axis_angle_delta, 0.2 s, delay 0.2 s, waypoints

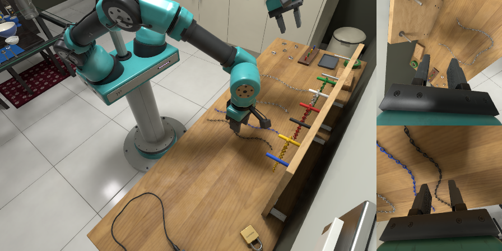R 727 9 863, 1 0 -100, 4 -100 0, 36. L 697 281 1097, 50 5 -86, -78 -40 -48, 36. Camera 988 -419 1472, -50 39 -78, 69 72 -9

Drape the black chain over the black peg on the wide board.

right position: -0.1 0.0 -3.0; rotation: -0.12 -0.01 0.99 0.1
left position: 0.0 0.0 0.0; rotation: -0.04 1.00 0.08 0.7
